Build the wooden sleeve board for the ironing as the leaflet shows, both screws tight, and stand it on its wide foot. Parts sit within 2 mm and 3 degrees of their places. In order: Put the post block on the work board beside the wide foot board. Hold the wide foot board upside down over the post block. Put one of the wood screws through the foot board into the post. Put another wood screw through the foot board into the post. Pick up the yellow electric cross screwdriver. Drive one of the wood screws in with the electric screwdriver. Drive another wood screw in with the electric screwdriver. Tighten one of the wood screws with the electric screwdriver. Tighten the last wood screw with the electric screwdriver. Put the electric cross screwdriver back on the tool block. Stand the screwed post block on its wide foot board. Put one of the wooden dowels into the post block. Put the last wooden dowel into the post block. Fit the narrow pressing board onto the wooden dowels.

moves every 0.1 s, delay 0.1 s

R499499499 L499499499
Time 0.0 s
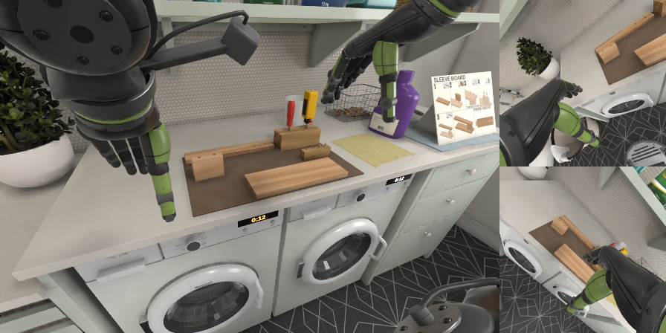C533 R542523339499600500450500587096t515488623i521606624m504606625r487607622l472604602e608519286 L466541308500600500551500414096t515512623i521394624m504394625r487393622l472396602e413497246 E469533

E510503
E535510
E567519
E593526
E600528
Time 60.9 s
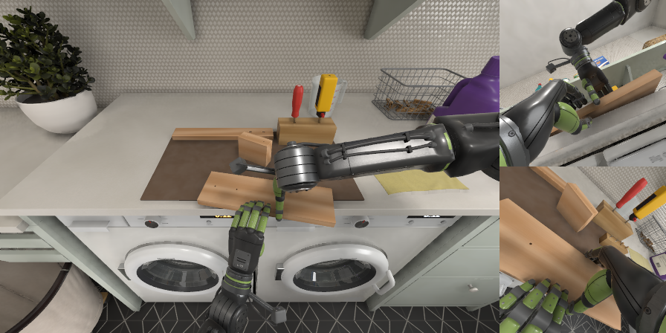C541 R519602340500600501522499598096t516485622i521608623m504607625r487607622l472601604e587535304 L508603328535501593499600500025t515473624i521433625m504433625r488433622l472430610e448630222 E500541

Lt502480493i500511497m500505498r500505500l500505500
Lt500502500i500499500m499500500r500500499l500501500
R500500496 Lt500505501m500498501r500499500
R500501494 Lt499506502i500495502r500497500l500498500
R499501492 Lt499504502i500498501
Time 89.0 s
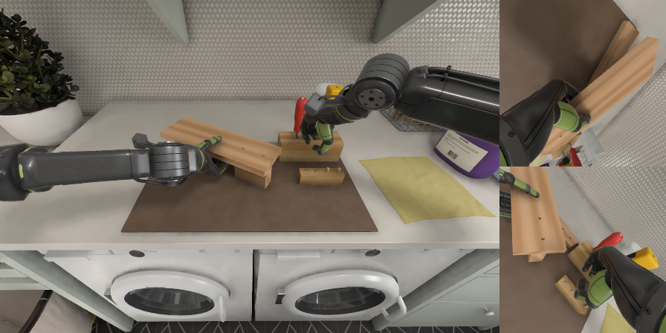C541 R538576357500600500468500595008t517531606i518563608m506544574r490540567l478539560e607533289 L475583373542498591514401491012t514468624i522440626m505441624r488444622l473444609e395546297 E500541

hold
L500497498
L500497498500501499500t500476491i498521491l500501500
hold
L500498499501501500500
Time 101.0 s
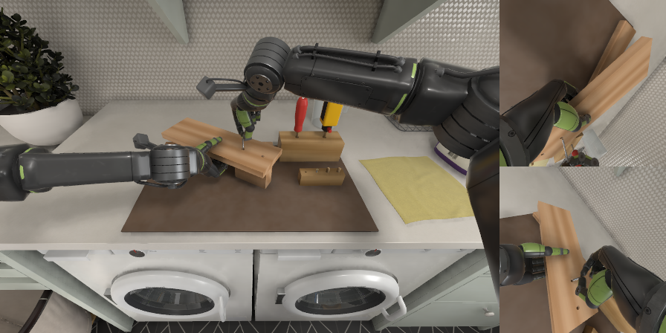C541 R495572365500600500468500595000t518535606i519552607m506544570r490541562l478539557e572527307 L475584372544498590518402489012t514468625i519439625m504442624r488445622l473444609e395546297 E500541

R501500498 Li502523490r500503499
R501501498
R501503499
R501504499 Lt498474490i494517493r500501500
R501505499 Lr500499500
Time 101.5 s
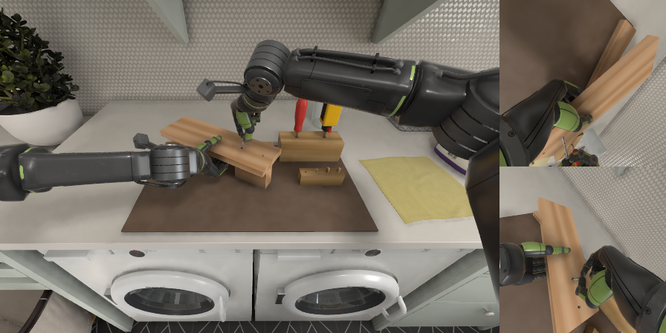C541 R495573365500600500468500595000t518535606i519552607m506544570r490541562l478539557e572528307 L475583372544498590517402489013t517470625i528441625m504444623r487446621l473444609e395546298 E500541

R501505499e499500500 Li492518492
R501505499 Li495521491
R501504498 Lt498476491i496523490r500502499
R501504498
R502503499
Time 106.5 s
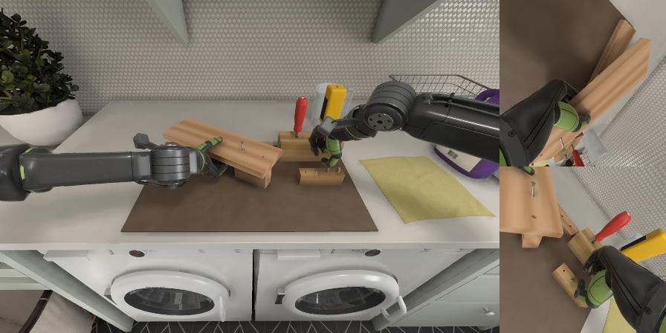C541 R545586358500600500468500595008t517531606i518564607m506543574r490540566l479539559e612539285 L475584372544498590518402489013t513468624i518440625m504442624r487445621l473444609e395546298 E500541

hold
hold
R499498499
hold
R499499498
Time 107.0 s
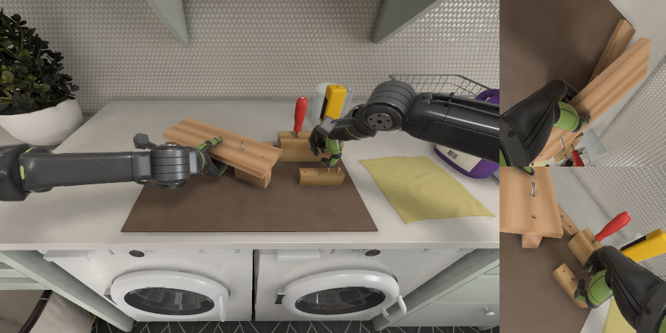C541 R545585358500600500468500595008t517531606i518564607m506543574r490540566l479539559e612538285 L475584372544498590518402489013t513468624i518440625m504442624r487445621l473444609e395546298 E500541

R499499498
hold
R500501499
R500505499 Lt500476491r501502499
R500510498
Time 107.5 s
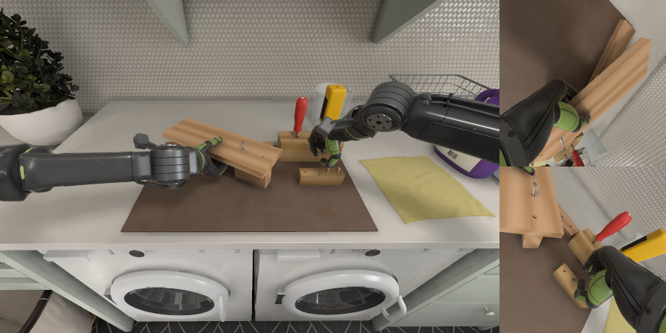C541 R545586358500600500468500595008t517531606i518564607m506543574r490540566l479539559e612539285 L475584372544498590518402489013t513468624i518440625m504442624r487445621l473444609e395546298 E500541

R500514498
R500515498
R500512499
R500508498e498500502
R500504498
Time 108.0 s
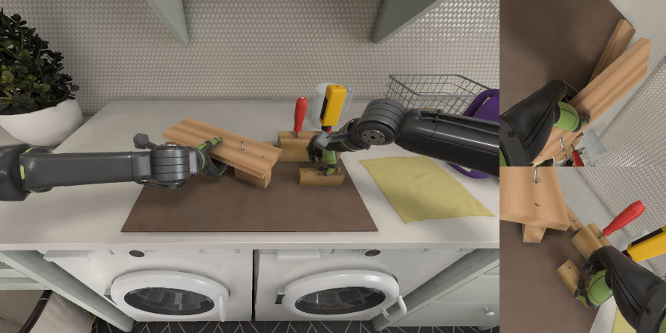C541 R545594357500600500469500595008t517531606i518564607m506543574r490540566l479539559e612541285 L475584372544498590518402489012t513468624i518440625m504442624r488445621l473444609e395546298 E500541

R499500499
hold
hold
hold
R500500498
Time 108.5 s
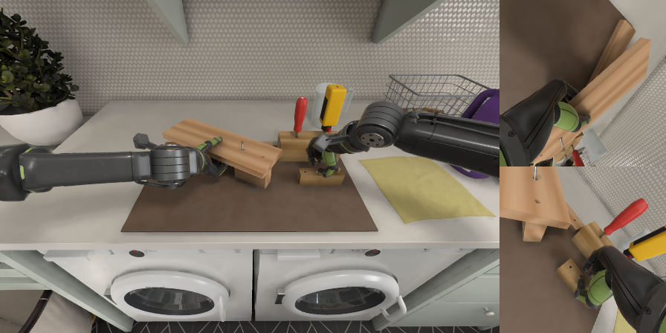C541 R545594358500600500469500595008t517531606i518564607m506543574r490540566l479539559e612541285 L475584372544498590518402489012t513468624i518440625m504442624r488445621l473444609e395546298 E500541

hold
R500500499
R500501499
hold
hold
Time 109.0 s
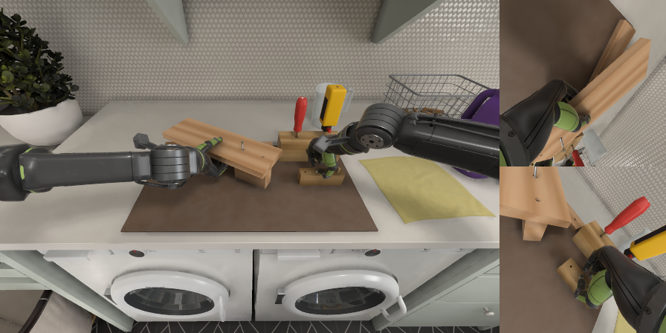C541 R545595358500600500469500595008t517531606i518564607m506543574r490540566l479539559e612542285 L475584372544498590518402489012t513468624i518440625m504442624r488445621l473444609e395546298 E500541

R499499499
Rt500505500i500495500
hold
Rt500504500
Ri500495500 Lt501476491m500504499r500501500
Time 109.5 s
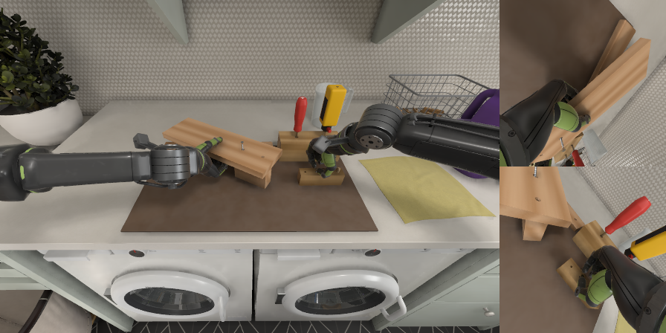C541 R545595358500600500469500595001t517535607i518559608m506543574r490540566l479539559e612542286 L475584372544498590518402489012t513468624i518440625m504442624r488445621l473444609e395546298 E500541

Rt500501500i501495500
Rt500501500i501495500
Rt500502500i501495500
Rt500499499i500499499r500500499
Rt501500499m500500499r500501498l500500499
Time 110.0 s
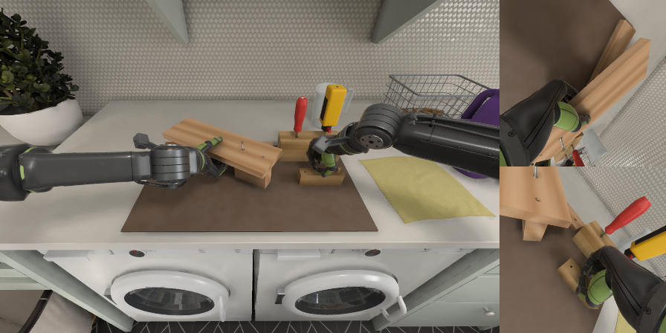C541 R545595358500600500469500595000t517536607i519554608m506543574r490540566l479539559e612542286 L475584372544498590518402489012t513468624i518439625m504441624r487445622l473444609e395546298 E500541

Rt501502499i500498499m500500497r500500497l500500498
hold
Rr500500498l500500498
Rm500500499
Rm500500499
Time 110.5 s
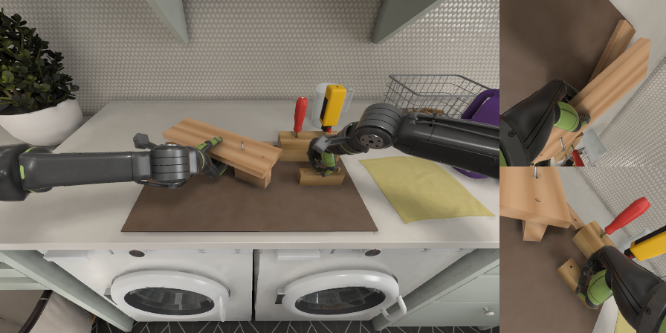C541 R545595358500600500469500595000t518536606i519554608m506544571r490540563l479539557e612542286 L475584372544498590518402489012t513468624i518439625m504441624r487444622l473444609e395546298 E500541

Rr499501499
hold
R500498498
R500497498
R500494499
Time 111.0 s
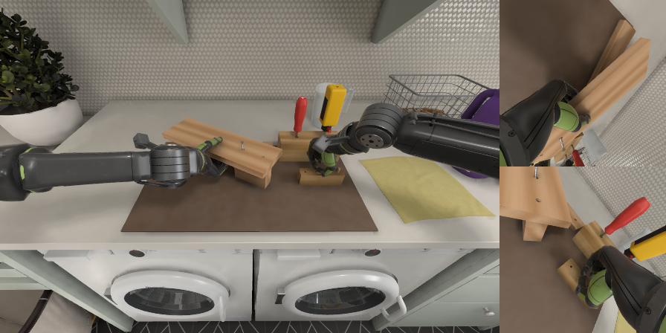C541 R545595358500600500469500595000t518536606i519554608m507544570r490541562l478539556e612542286 L475584372544498590518402489012t513468624i518440625m504441624r487445622l473444609e395546298 E500541

R500491499
R500489499
R500487499
R500485499
R500483498
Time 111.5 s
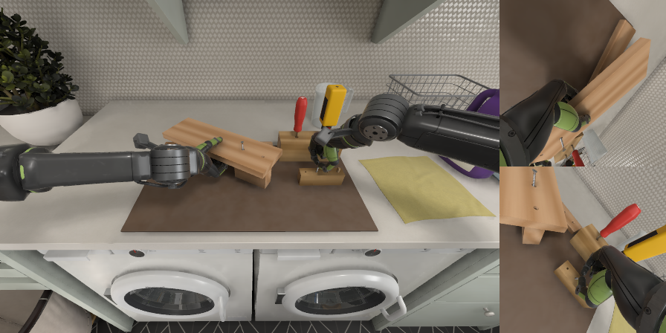C541 R545590358500600500469500595000t518536607i519554608m507544570r490541562l478539556e612540285 L475584372544498590518402489012t513468624i518439625m504441624r487445622l473444609e395546298 E500541

R499479498 Lt502476491i502521491m500504498r500502499
R499473499
R499464499
R497458499e493482502 Lt500475491i498519493
R489461498e488480506
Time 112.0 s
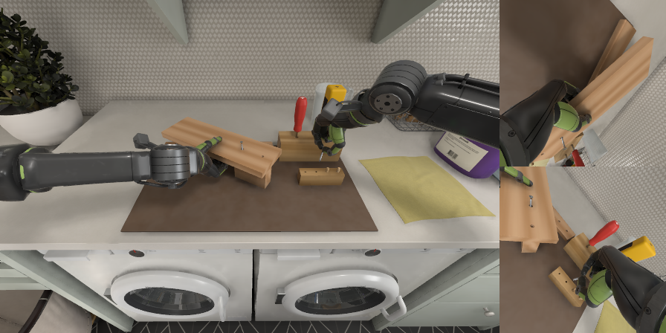C541 R545575358500600500468500595000t518536607i519553608m507544570r490541562l478539556e611536285 L475584372544498590518402489012t516468625i524440625m503442624r487445621l473444609e395546298 E500541

R478469498
R465481498
R455490497
R450496497e467487522
R449499496e464488521
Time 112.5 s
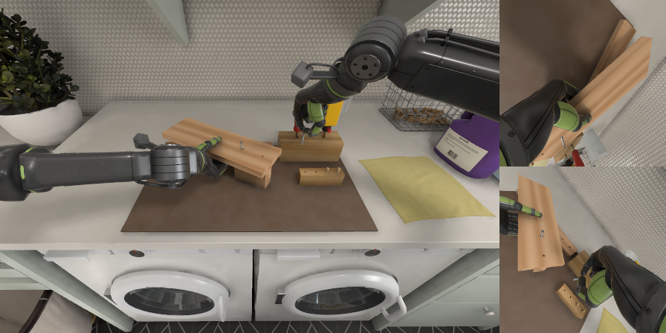C541 R528564357500600500468500595000t518536607i519553608m507544570r490541562l478539556e602527291 L475584372544498590518402489012t516467625i523438626m503441624r487445621l473444609e395546298 E500541

R453501496e466493519 Lt499476491i497521491
R462503497e471496515
R474507498
R486511498
R496509498
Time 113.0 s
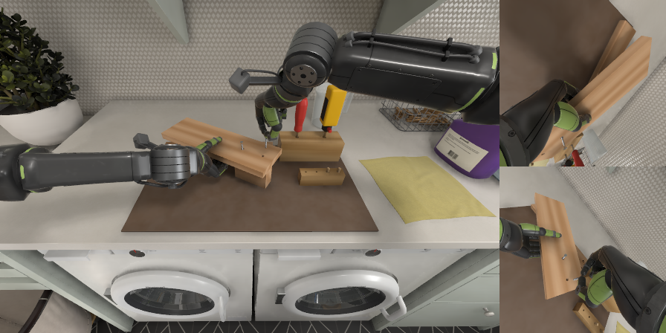C541 R508567356500600500468500595000t518536607i519553608m507544570r490541562l478539556e585523301 L475584372544498590518402489012t515467625i522439626m503441624r487445621l473444609e395546298 E500541

R500506498
Rt499501499i500498498
hold
hold
Lt498476491i498522491
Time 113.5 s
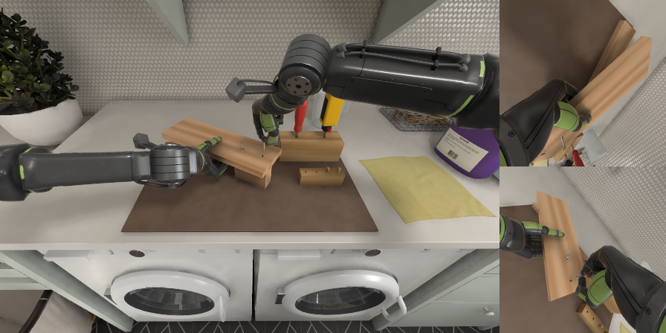C541 R507569356500600500468500595000t517536606i519553607m507544570r490541562l478539556e585524301 L475584372544498590518402489012t515467625i522439626m503441624r487445621l473444609e395546298 E500541

R501499499
R502499498
hold
hold
hold
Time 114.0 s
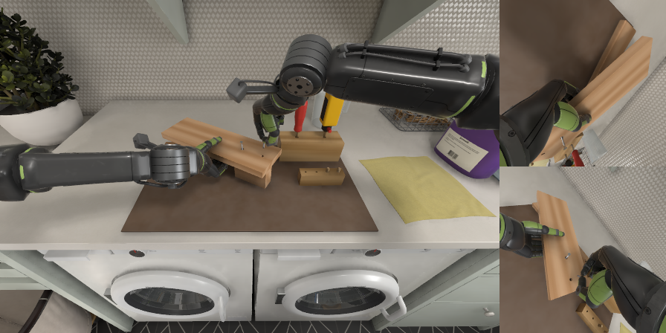C541 R508569356500600500468500595000t517536606i519553607m507544570r490541562l478539556e586524301 L475584372544498590518402489012t515467625i523439626m503442624r487445621l473444609e395546298 E500541

hold
R500500498
R500501497
R499504495i500499501
R498505493
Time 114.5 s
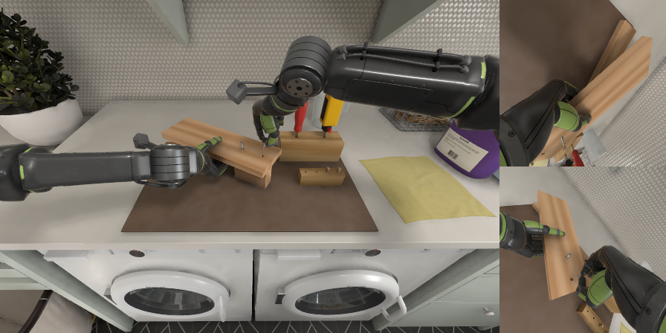C541 R507570355500600500468500595000t517536606i519553607m507544570r490541562l478539556e586525301 L475584372544498590518402489012t515468625i523439626m503442624r487445621l473444609e395546298 E500541

R498506493
R498505494
R499503496t501503499
R500503498
hold
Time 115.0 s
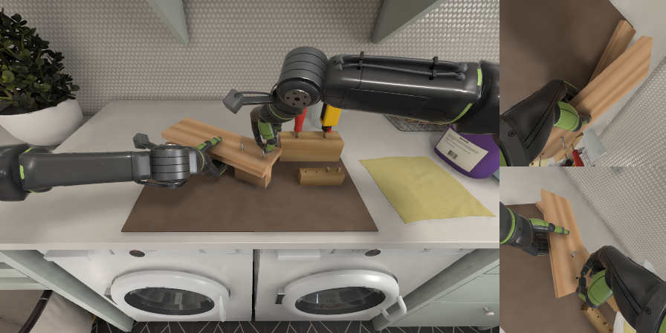C541 R506572354500600500468500595000t517536606i519553608m507543570r490541562l478539556e586525301 L475584372544498590518402489012t515468625i523439626m503442624r487445621l473444609e395546298 E500541

hold
hold
R502501499 Lt497476491i497523490m501504499
R502499500499500500500
R502498501498500501500 L500498499501500501500i495520492
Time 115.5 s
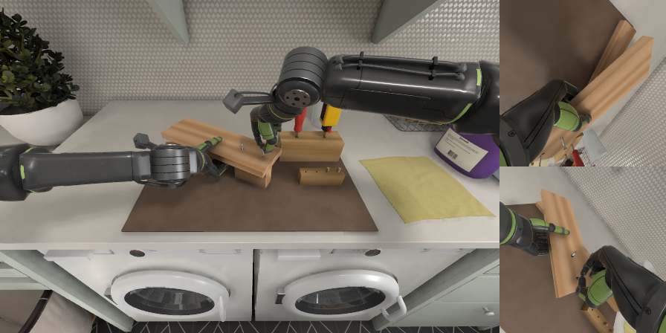C541 R506572354500600500468500595000t517536606i519553608m507543570r490541562l478539556e586525302 L475584372544498590517402489013t515469625i527440626m504442624r487445621l473444609e395546298 E500541

R501498502496500503500 Li491518492m500501499r501503499
R501498502494501505500 Lt497473489i492521490
R502498503494500506500 Lt499475491i497523490m500503499
R502497503494500506500
R502498503493500505500 Lt499473490i491520491
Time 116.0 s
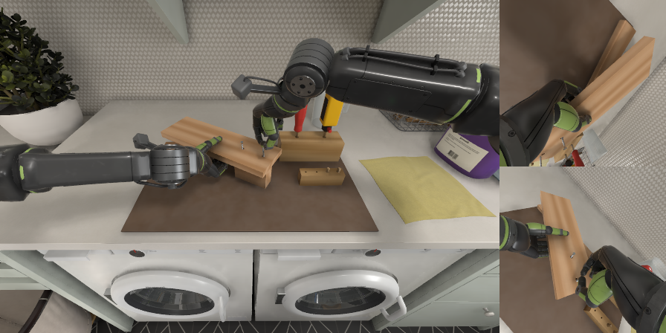C541 R507572355492599491468506595000t518536607i519553608m507543570r490541562l478539556e587527302 L475583372544497590517402489013t516470625i530441625m504443624r488447621l473444609e395546298 E500541

R501499503493500505500
R500500502495500504500 Lt498472489i491522489
R501500501497500503500 Lt500475490
R501500499498500501500
hold
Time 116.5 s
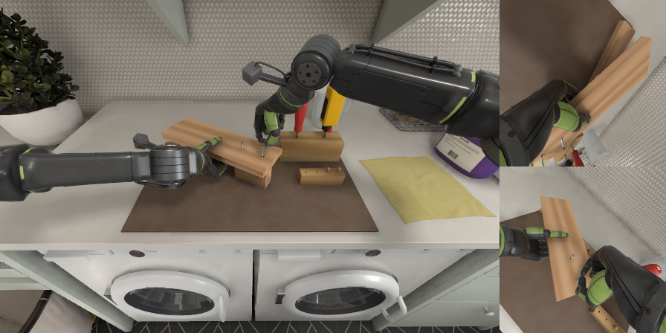C542 R507572356485597481468513594000t518536607i519553608m507543570r490541562l478539556e587531302 L475584372544498590518402489013t514468625i522440625m504442625r488446621l473444609e395546297 E500541

R500499498
hold
hold
hold
R501498499
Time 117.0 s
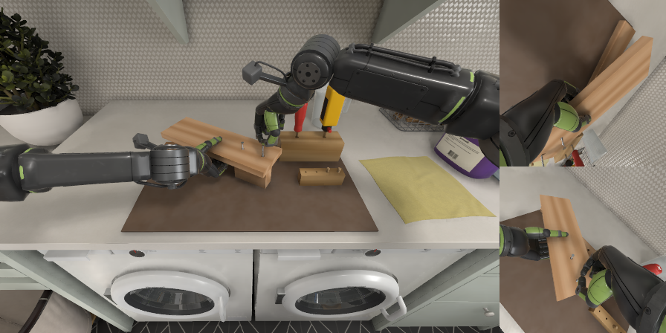C541 R507572356485597480468514594000t518536607i519553608m507543570r490541562l478539556e587531303 L475584372544498590518402489013t514469625i523440625m504442625r488446621l473444609e395546297 E500541

hold
R500497499
R500497500
R501498501
R501500501t500502499i500498498
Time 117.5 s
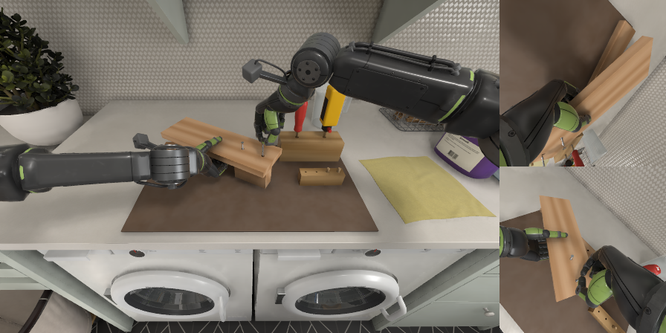C541 R507571357485597480468514594000t518536607i519553608m507543570r490541562l478539556e587531303 L475584372544498590518402489013t514469625i523440625m504442625r488446621l473444609e395546297 E500541

Lt501475491i497523490
R501502499
R501503499
R501503498
R501504498
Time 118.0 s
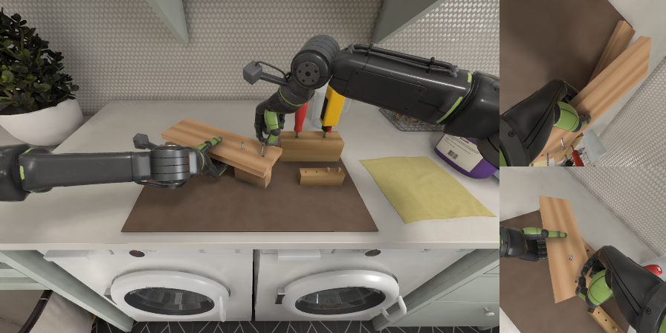C541 R507572357485597481468514594000t518536606i519553607m507543570r490541562l478539556e587531303 L475584372544498590518402488012t514468625i519440625m504442625r488446621l473444609e395546298 E500541

R501505499e500500500
R501505499 Li501522490m501504498
hold
hold
hold
R500504499
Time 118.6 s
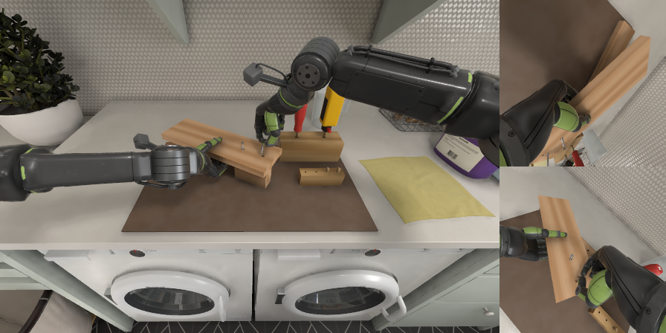C541 R507573358485597481468513594000t518536606i519552606m507543570r490541562l478539556e587531303 L475584373544498590518402488012t514468625i517440625m504442624r488445621l473444609e395546298 E500541

R500502499
R501501499
R501499499
R501498499
R501496498
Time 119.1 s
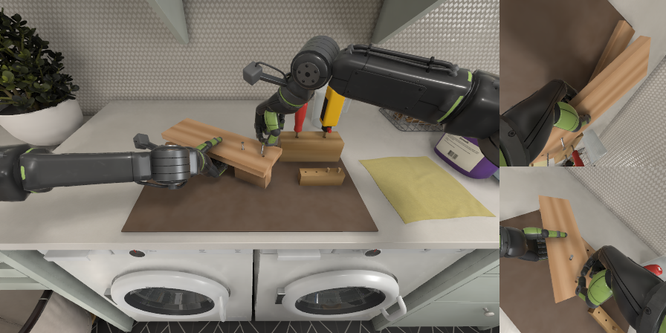C541 R507572358485597480468514594000t518536606i519552607m507543570r490541562l478539556e587531303 L475584372544498590518402488012t514468625i517440625m504442624r488445621l473444609e395546298 E500541

R500495498
R500495498 Lt500476491r500504498
R501495498
R501496498
hold
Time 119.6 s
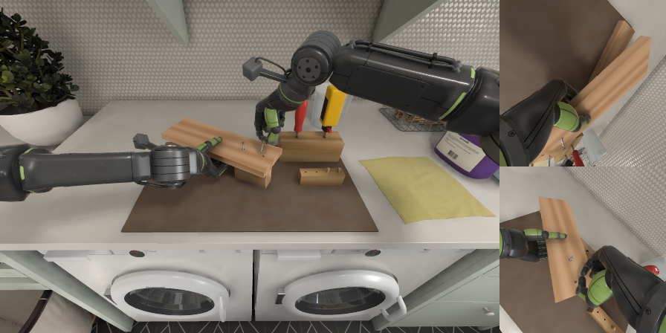C542 R507570357485597481468514594000t518536607i519552607m507543570r490541562l478539556e586530302 L475584372544498590518402488012t514468625i517440625m504442624r487446621l473444609e395546297 E500541

hold
R500499499499500500500
R500499499498500500500
R501499498497500499500
R501498498495500498500
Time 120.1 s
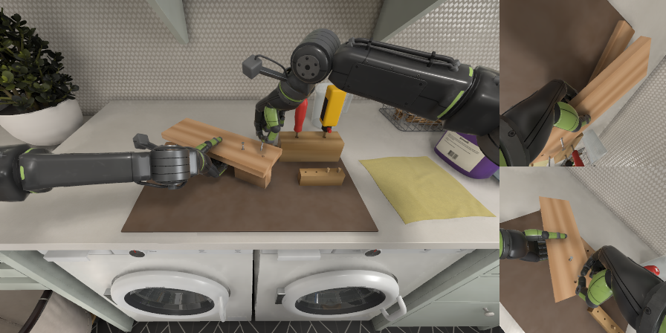C542 R507570357486596478468517593000t518536607i519552607m507543570r490541562l478539556e585530303 L475584372544498590518402488012t514468625i517440625m504442624r487446621l473444609e395546297 E500541

R501498498494500497500
R500499498494500497500
R501499498494500497500
R501499497494500497500
R501499498495500498500
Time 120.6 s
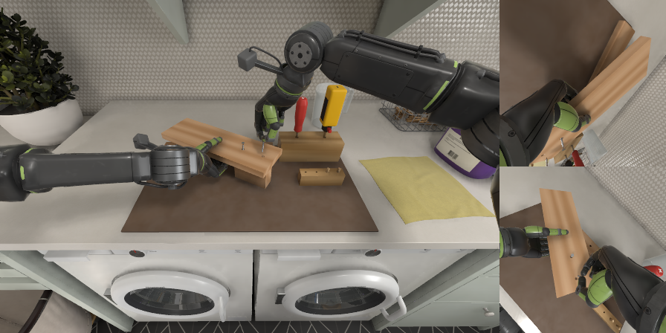C542 R507570356491594466469529590000t518536607i519552607m507543570r490541562l478539556e580529305 L475584372544498590518402488012t514468625i517440625m504442624r487446621l473444609e395546297 E500541

R500500498495500498500
hold
R501500498498500499500
Lt499476491i503523490m500504498r501503499
hold
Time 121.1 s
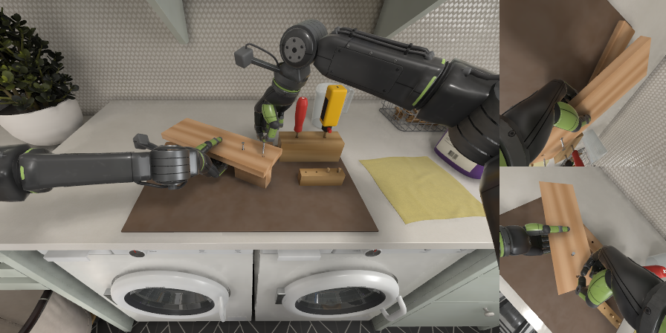C542 R507571356493592461470535588000t518536607i519552607m507543570r490541562l478539556e578529306 L475584372544498590518402488012t514468625i517440625m504442624r487446621l473444609e395546297 E500541

hold
R500500498
hold
R501501498
R501501498 L501498499500500500500
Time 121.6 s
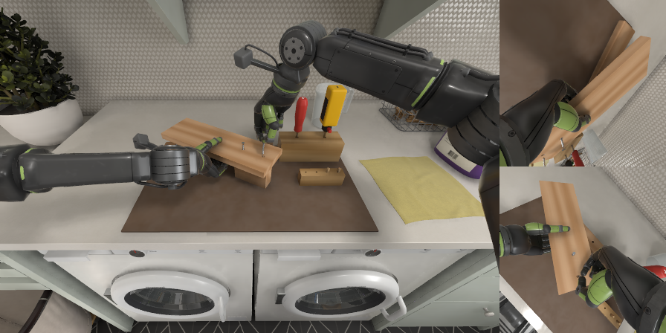C542 R507571356493592461470535588000t518536607i519552607m507543570r490541562l478539556e578529306 L475584372544498590518402488012t514468625i517440625m504442624r488446621l473444609e395546297 E500541

R502503498
R501503498
R501504499
R501503499
R501502498
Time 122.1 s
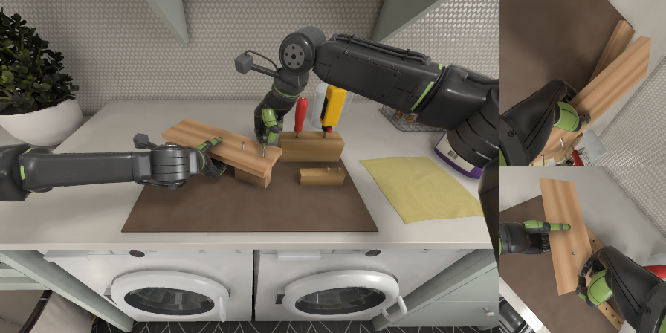C542 R507573356493592461470535589000t518536607i519552607m507543570r490541562l478539556e578530306 L475584372544498590518402489012t514468625i517440625m504442624r488446621l473444609e395546297 E500541

R501501498 Li503522491r500503498
hold
hold
hold
R501500499 L501498498
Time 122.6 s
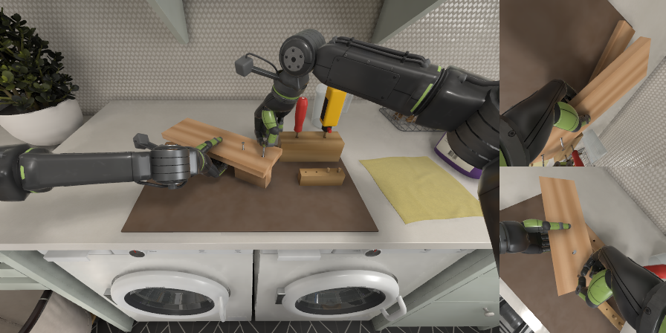C542 R507574356493592461470535589000t518536607i519552607m507543570r490541562l478539556e579531306 L475584372544498590518402489012t513468624i516440625m504442624r487445621l473444609e395546297 E500541

R500501499 Lr500502499
R500503499
R501504499
R501503499
R501501499
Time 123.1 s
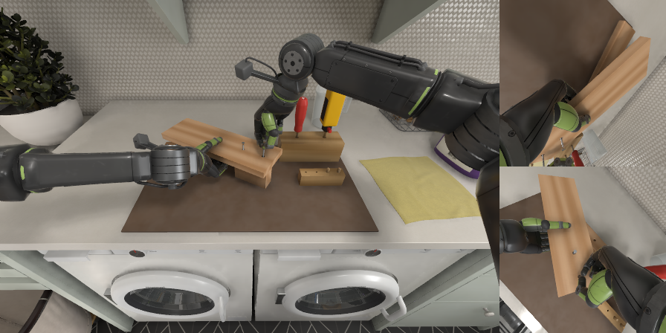C542 R507576356493592461470535588000t518536607i519552607m507543570r490541562l478539556e579532306 L475584372544498590518402489012t513468624i516440625m504442624r487445621l473444609e395546297 E500541

hold
Ri500499500
Rt500500499i500502500m500500501r500500501
Rt500497500i499507501m500500502r500500502l500500502
Rt500495500i499510501m500499503r500499503
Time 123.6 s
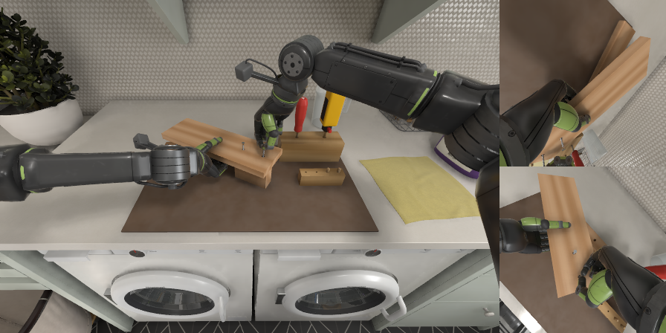C542 R507576356493592461470535588000t517536606i519553607m507543571r490541563l478539557e579532306 L475584372544498590518402489012t513468624i516440625m504442624r487445621l473444609e395546297 E500541

Rt500495500m500500502r500499503
Rm500500502r500500502l501500502
hold
hold
Lt500475490i504521491
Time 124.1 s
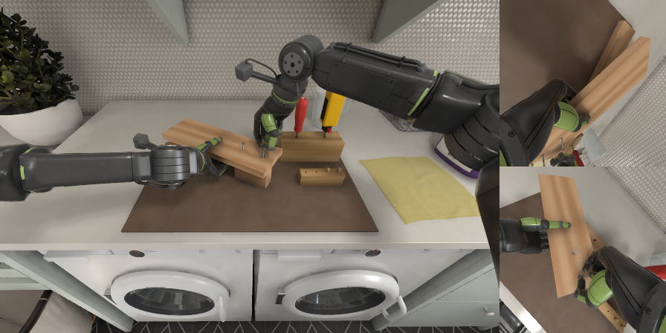C542 R507576356493592461470535589007t517531606i518563608m507543574r490540566l479539560e579532306 L475584372544498590518402489012t513468624i516440625m504442624r487445621l473444609e395546297 E500541

hold
hold
Li499518493m500503499
hold
hold
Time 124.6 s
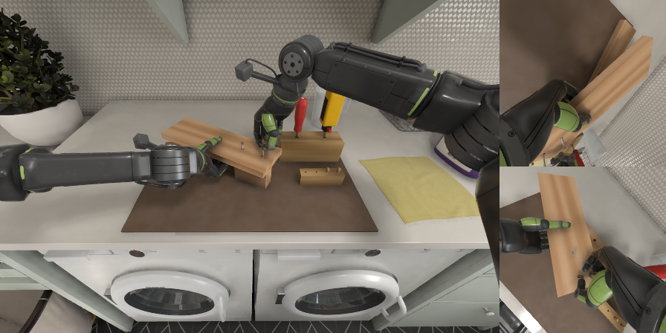C541 R507576356493592461470535589007t517531606i518563608m507543574r490540566l479539560e579532306 L475584372544498590518402489012t515468624i521439626m504442624r487445621l473444609e395546298 E500541

R500497498
R500493498
R500488499502500500500e498492498
R501484499503500500500
R501484497506500499500
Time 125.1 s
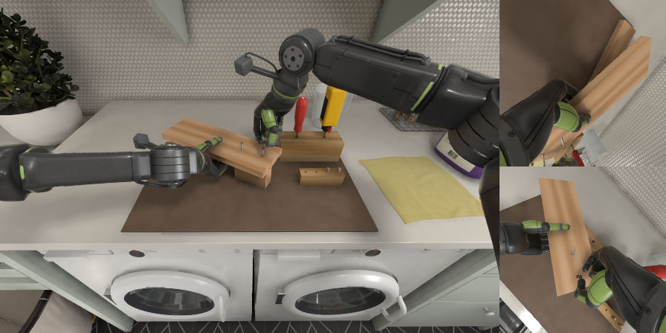C542 R507573356493593463470534589007t517531606i518563608m507543574r490540566l479539560e578530306 L475584372544498590518402489012t515468624i521439626m504441624r487445621l473444609e395546297 E500541

R501486497511499498500
R501490497515499498500
R501492497517499497500
R501493497516499497500
R501494497514499498500
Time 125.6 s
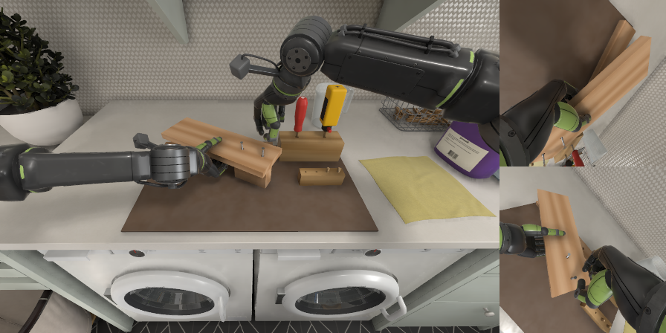C541 R508567357498599486469513594007t517531606i518563608m507543574r490540566l479539560e583525303 L475584372544498590518402489012t515467624i521439626m504441624r487445621l473444609e395546298 E500541

R501496498511499499500
R501497498507499499500
hold
hold
Lt498476491i499520492m500504498r500501500
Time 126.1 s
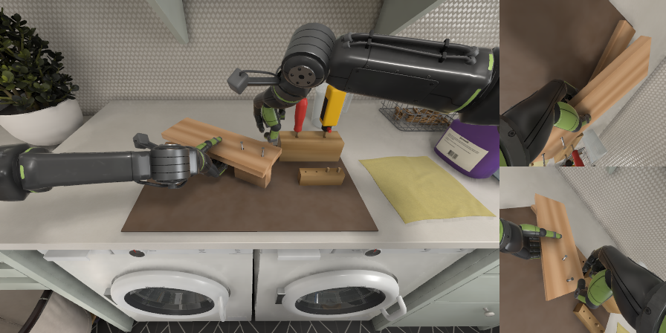C541 R508566357500600500468500595007t517531606i518563608m507543574r490540566l479539560e585523301 L475584372544498590518402489012t515467624i521439626m504441624r487445621l473444609e395546298 E500541

hold
hold
L500498499500500499500
L500497499
L500496499499500498500
L500495498498500497500r501503499
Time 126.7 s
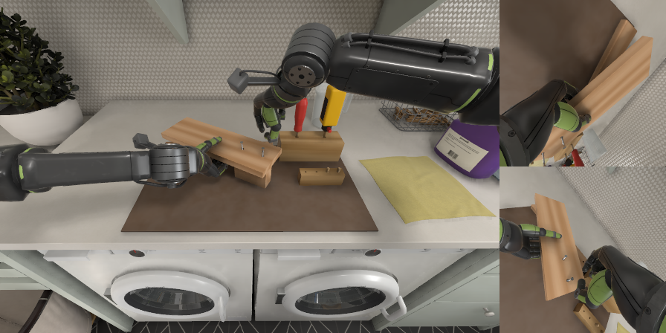C541 R508566357500600500468500595007t517531606i518563608m507543574r490540566l479539560e586523301 L475583372544498590517402489012t515468624i522439626m504441624r487445621l473444609e395546297 E500541

L500495498499499497500
L501496497499498498500
L501498497500498499500l502499500
L501497497500497500500
L500498497500497500500
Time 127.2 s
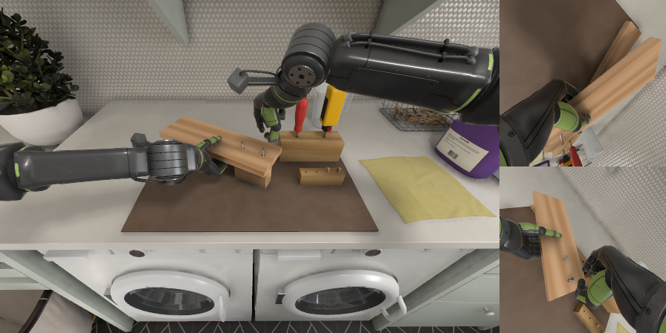C541 R508566357500600500468500595007t517531606i518563608m507543574r490540566l479539560e586523300 L475582372542498591512401492012t514468624i522440626m504441624r487443622l473444609e395546297 E500541

L500498497501498500500t501476491i498519492l498500500
hold
hold
L501498500500501500500
L501498500500502500500
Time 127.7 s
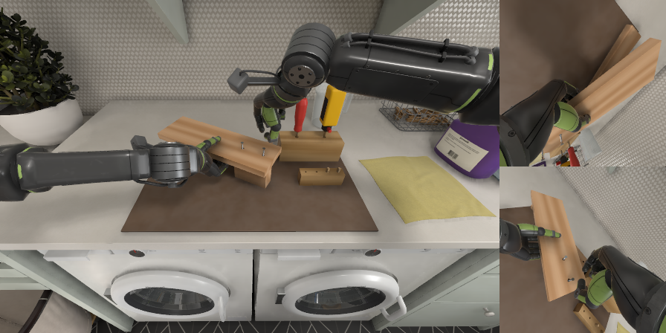C541 R508566357500600500468500595007t517531606i518563608m507543574r490540566l479539560e585523300 L475582371539498592512401493012t514468624i522440626m504441624r487443622l473443609e395546298 E500541

L500498500500502501500
L500498500501502501500
L501499500501501502500
L500500499502500503500
L500500499502500503500
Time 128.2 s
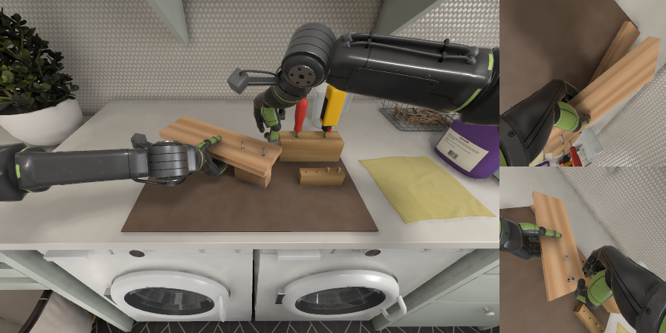C541 R508566357500600500468500595007t517531606i518563608m507543574r490540566l479539560e586523301 L475583372542498591514401492012t514468624i522440626m504441624r487444622l472443609e395546297 E500541

L500500499502500503500
L500500499r501504498l500501500
L500500498501500502500
hold
hold
